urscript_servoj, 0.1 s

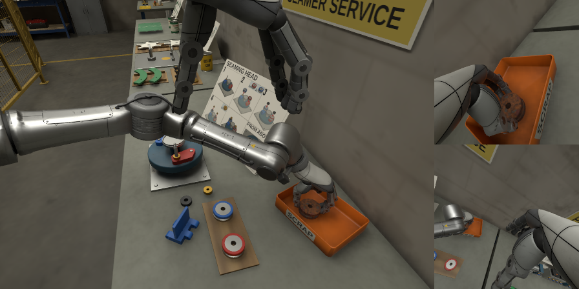R joints 121 28 -65 65 -99 97 -118, 603 116 1332, 0 0 -100, 100 0 0, 104, tips 9 -10 133, 25 112 135, 7 113 135, -11 113 131. L joints 69 46 -72 64 70 -45 24, 857 291 893, -1 0 -100, -97 24 0, 49, tips 13 -17 134, 26 -82 136, 6 -82 135, -11 -46 60. Torso joints 708. Camera 566 -138 1457, 5 80 -60, 100 -8 -2
servoj([2.1075, 0.4859, -1.1373, 1.1334, -1.7226, 1.6921, -2.0536]) # right
rq_move(0) # right
set_thumb([0.009, -0.010, 0.133]) # right
set_index([0.025, 0.112, 0.135]) # right
set_middle([0.007, 0.113, 0.135]) # right
set_ring([-0.011, 0.113, 0.131]) # right
servoj([1.2078, 0.8018, -1.2482, 1.1204, 1.2273, -0.7882, 0.4211]) # left
rq_move(134) # left
set_thumb([0.013, -0.017, 0.134]) # left
set_index([0.026, -0.082, 0.136]) # left
set_middle([0.006, -0.082, 0.135]) # left
set_ring([-0.011, -0.046, 0.060]) # left
set_torso([0.708])

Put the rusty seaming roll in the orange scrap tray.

servoj([2.1075, 0.4867, -1.1371, 1.1353, -1.7224, 1.6925, -2.0523]) # right
servoj([1.2040, 0.8008, -1.2483, 1.1204, 1.2211, -0.7835, 0.4243]) # left
rq_move(170) # left
set_thumb([0.015, -0.054, 0.124]) # left
set_index([0.024, -0.063, 0.132]) # left
set_middle([0.006, -0.064, 0.130]) # left
